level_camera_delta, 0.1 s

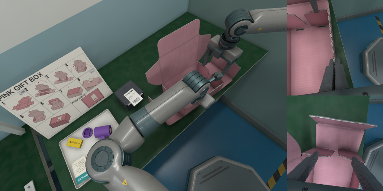R 287 589 452, -1 100 2, 55 2 -83, 93. L 203 621 295, 32 92 21, 56 -1 -83, 3. Base. Camera 1441, -10 87 48, 99 12 0

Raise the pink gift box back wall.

R501512492497500499471 L499507502500498501501 B500500500
